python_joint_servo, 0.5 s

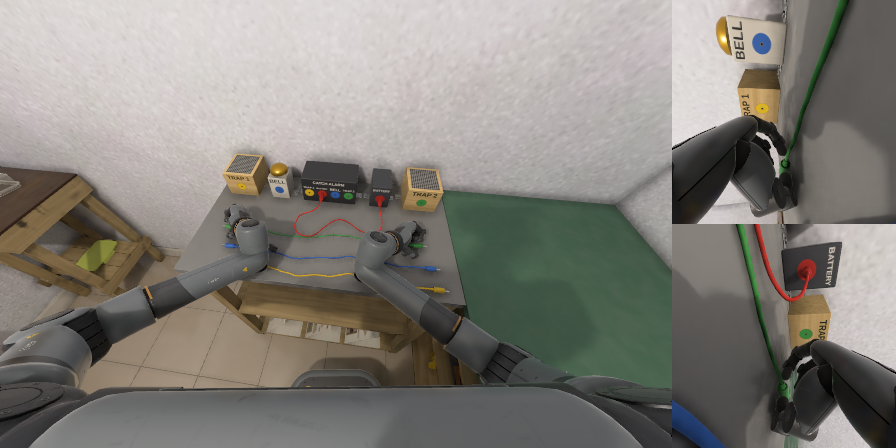R joints 11 23 -45 94 -39 -100 45, 498 -260 856, -11 -75 -65, 95 -27 16, 11, tips 17 27 108, 26 66 109, 6 44 75, -13 41 66. L joints 23 49 -57 95 -18 -80 53, 580 343 857, 11 75 -65, -99 0 -17, 12, tips 18 -27 108, 26 -66 109, 6 -44 75, -13 -40 66. Torso joints 700. Camera 123 -1 1448, 62 -1 -79, -1 -100 0
right.servo_j([0.190, 0.405, -0.783, 1.647, -0.689, -1.747, 0.786])
right.gripper.move(0.011)
right.move_thumb(0.017, 0.027, 0.108)
right.move_index(0.026, 0.066, 0.109)
right.move_middle(0.006, 0.044, 0.075)
right.move_ring(-0.013, 0.041, 0.066)
left.servo_j([0.402, 0.863, -0.999, 1.656, -0.318, -1.397, 0.932])
left.gripper.move(0.012)
left.move_thumb(0.018, -0.027, 0.108)
left.move_index(0.026, -0.066, 0.109)
left.move_middle(0.006, -0.044, 0.075)
left.move_ring(-0.013, -0.040, 0.066)
torso.move(0.700)

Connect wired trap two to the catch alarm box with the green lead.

right.servo_j([0.188, 0.405, -0.783, 1.651, -0.685, -1.750, 0.779])
right.gripper.move(0.003)
right.move_thumb(0.017, 0.032, 0.108)
right.move_index(0.024, 0.058, 0.109)
right.move_middle(0.006, 0.044, 0.074)
left.servo_j([0.402, 0.863, -1.000, 1.656, -0.314, -1.396, 0.929])
left.gripper.move(0.003)
left.move_thumb(0.018, -0.032, 0.108)
left.move_index(0.025, -0.058, 0.109)
left.move_middle(0.006, -0.044, 0.074)
